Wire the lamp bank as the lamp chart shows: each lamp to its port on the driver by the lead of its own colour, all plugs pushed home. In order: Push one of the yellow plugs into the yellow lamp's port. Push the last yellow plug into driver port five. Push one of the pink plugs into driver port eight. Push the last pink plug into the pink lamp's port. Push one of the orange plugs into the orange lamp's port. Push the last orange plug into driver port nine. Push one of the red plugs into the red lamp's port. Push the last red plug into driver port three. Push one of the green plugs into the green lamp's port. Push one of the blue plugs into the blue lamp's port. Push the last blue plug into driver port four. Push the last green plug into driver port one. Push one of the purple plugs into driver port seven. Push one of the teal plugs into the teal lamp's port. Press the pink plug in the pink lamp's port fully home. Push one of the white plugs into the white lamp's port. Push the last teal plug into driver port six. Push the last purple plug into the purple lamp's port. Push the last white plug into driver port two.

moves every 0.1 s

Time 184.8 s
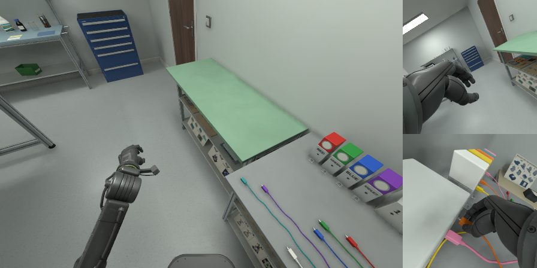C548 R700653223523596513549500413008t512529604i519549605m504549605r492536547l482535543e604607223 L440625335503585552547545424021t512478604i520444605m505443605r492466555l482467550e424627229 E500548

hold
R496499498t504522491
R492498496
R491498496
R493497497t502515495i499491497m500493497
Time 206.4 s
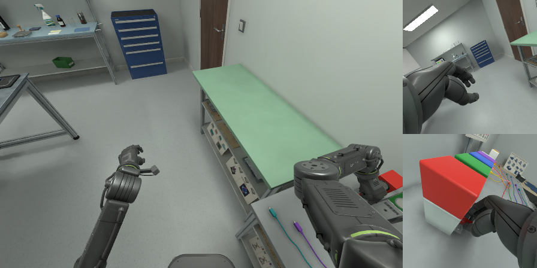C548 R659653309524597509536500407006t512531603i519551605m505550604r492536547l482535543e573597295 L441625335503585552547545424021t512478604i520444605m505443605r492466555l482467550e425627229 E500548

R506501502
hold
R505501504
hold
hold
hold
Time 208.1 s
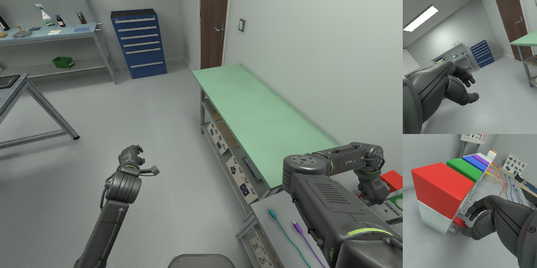C548 R653647307525596510536500407022t512522604i520558605m505557605r492534552l482533547e564595298 L440625334502586552547545424021t512478604i520444605m505443605r492466555l482467550e424627228 E500548

R462476484r500500503e455486515
R463480484500502500500r500500502l500500501e459487512
R471485487499502500500r500500502l500500501
R479490491
R487494494l501500501
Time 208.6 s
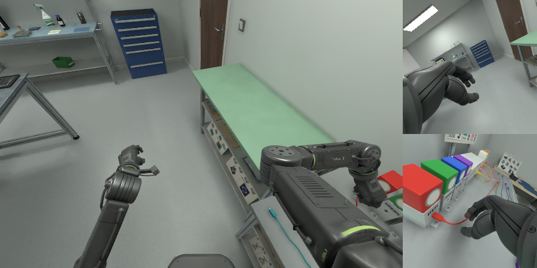C548 R641640302525596509534500406022t512522605i520556606m505557605r492534555l481534548e549591302 L440625334503586552547545424021t512478604i520444605m505443605r492466555l482467550e424627228 E500548

R492496496l501499502
Rl500500501
Rl500499501
hold
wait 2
R502498497
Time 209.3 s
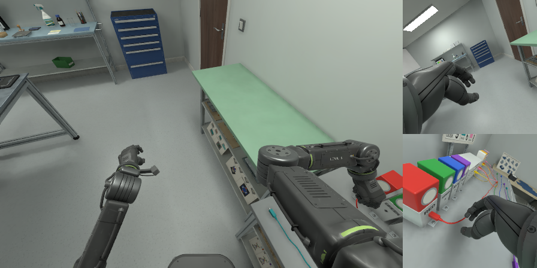C548 R640639301525596509534500406022t512522605i520556606m505557605r492534555l482532550e547590302 L440625334503586552547545424021t512478604i520444605m505443605r492466555l482467550e424627228 E500548

R507495492499500497500e503507496
R516491485498499494500e505516490
R524484478497497489500e508527483
R532476473496494486500e510536475
R535468474494490482500e512543467
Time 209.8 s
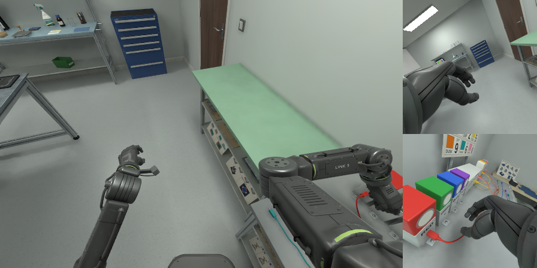C548 R649634294536593506537492407022t512522605i520556606m505557605r492534555l482532550e549597298 L440625334503586552547545424021t512478604i520444605m505443605r492466555l482467550e424626228 E500548

R535460479492485479500e514549457
R529454490490478477500e515552447
R519452505488471477500e516552436
R503454525486463477500e517549426
R481458550485453478500e518543420
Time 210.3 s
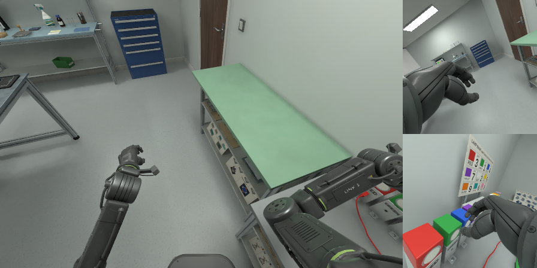C548 R659615295561579511560463429022t513522605i520556606m505557605r492534555l482532550e556618276 L440625334503586552547545424021t512478604i520444605m505443605r492466555l482467550e424627228 E500548

R452463577486444480500e519533423
R421472595487437483500e519523430
R392487599488433487500e518515438
R369504587488432492500e517510443
R355521565487433497500e516506446
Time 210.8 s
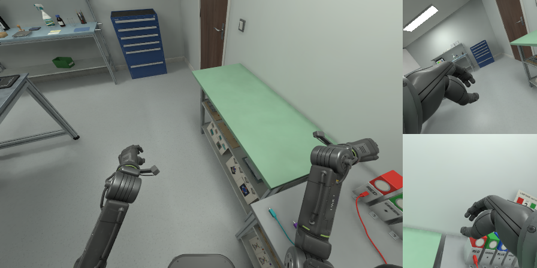C548 R622607333550572548580441505022t513522605i520556606m505557605r492534555l482532550e563627249 L440625334503586552547545424021t512478604i520444605m505443605r492466555l482467550e424627228 E500548

R351533539486438501500e515502449
R357538515486443504500e515499454
R371538496487451505500e514497460
R392534485489459506500e512497467
R418526481491469506500e510497475
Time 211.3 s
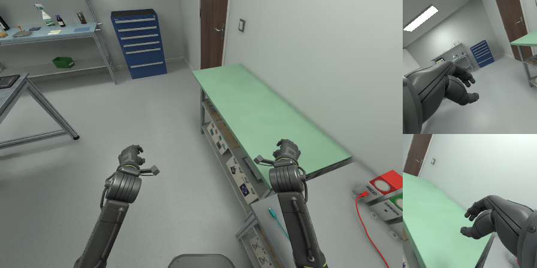C548 R567621338509583555556450566022t513522605i520556606m505557605r492534555l482532550e567628232 L440625334503586552547545424021t512478604i520444605m505443605r492466555l482467550e424627228 E500548

R446517483494479505500e507497484
R470508489496488504500e505498491
hold
hold
hold
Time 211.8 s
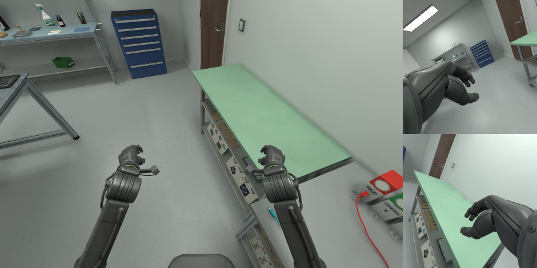C548 R556625334498586552548456576022t513522605i520556606m505557605r492534555l482532550e569627227 L440625334503586552547545424021t512478604i520444605m505443605r492466555l482467550e424627228 E500548

hold
hold
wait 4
B499499498
B496497490
R501499498 B490493477
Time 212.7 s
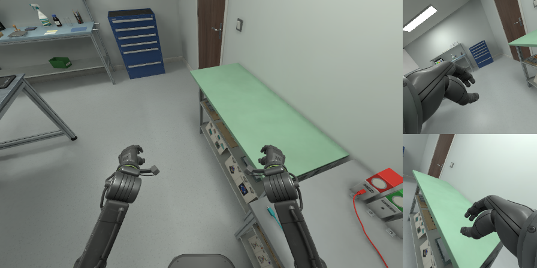C548 R557625334498586551548456576022t513522605i520556606m505557605r492534555l482532550e569627228 L441625334503586552547544424021t512478604i520444605m505443605r492466555l482467550e425626227 E500548

B484489462
B478485450
B474482440
B470480432
B468479427
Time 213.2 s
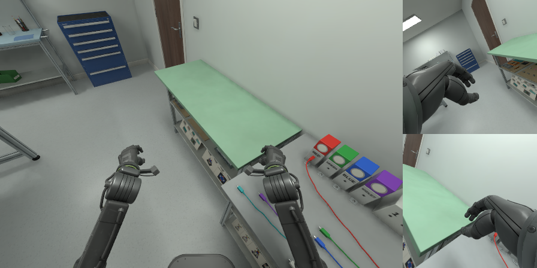C548 R557625334497586552548456576022t513522605i520556606m505557605r492534555l482532550e568627230 L440625334503586552547545424021t512478604i520444605m505443605r492466555l482467550e423626227 E500548

B467478424
B467478424
B468479428
B471481434
B475483442
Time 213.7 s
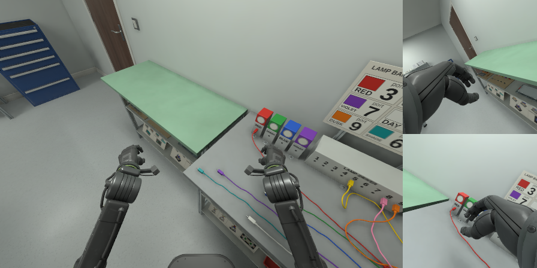C548 R556625334497586552548456576022t513522605i520556606m505557605r492534555l482532550e567627230 L440625335502586552547545424021t512478604i520444605m505443605r492466555l482467550e422627228 E500548

B480486452
B485490465
B491494479
B496497491
B498495490
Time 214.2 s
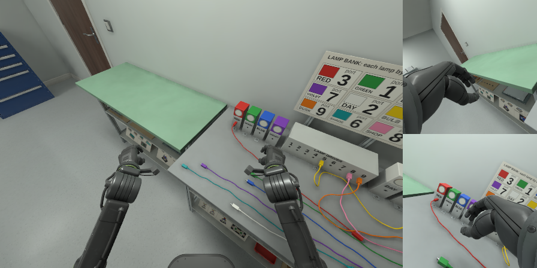C548 R557625334497586552548456576022t513522605i520556606m505557605r492534555l482532550e569627228 L440625335503586552547545424021t512478604i520444605m505443605r492466555l482467550e424627229 E500548

B497490479
B494483465
B491477452
B488472441
B487469433
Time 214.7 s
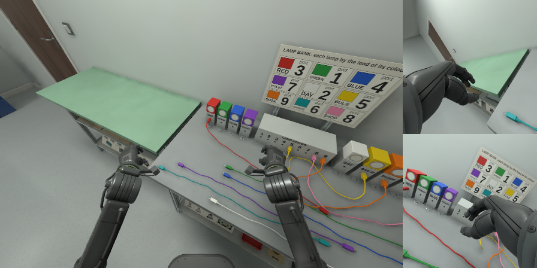C548 R557625334497586552548456576022t513522605i520556606m505557605r492534555l482532550e567627229 L441625334503586552547545424021t512478604i520444605m505443605r492466555l482467550e423627226 E500548

B486466428
B485465425
B484465425
B485466427
B487468433
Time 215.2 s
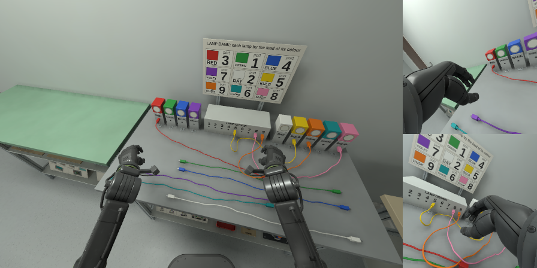C548 R556625334497586552548456576022t513522605i520556606m505557605r492534555l482532550e567627229 L440625334502586552547545424021t512478604i520444605m505443605r492466555l482467550e422627227 E500548

B489472441
B490477451
B493483463
B496489476
B498495489
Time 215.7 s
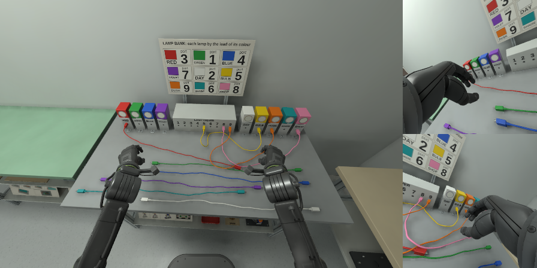C548 R556625334497586552548456576022t513522605i520556606m505557605r492534555l482532550e568627228 L440625335502586552547545424021t512478604i520444605m505443605r492466555l482467550e423627228 E500548

B500495491
B503490482
B504483467
B505476453
B506470442
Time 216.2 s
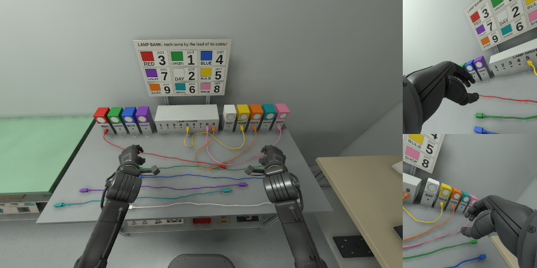C548 R557625334498586552548456576022t513522605i520556606m505557605r492534555l482532550e569627228 L441625334503586552547544424021t512478604i520444605m505443605r492466555l482467550e424627226 E500548

B507465434
B506462428
B506461425
B507461424
B507462427
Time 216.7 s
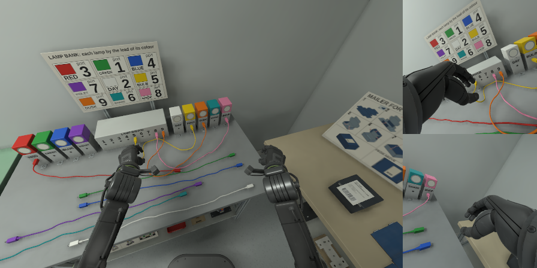C548 R557625334497586552548456576022t513522605i520556606m505557605r492534555l482532550e567627228 L440625334503586552547545424021t512478604i520444605m505443605r492466555l482467550e422627225 E500548

B506465433
B505469441
B505474451
B504481463
B502489477
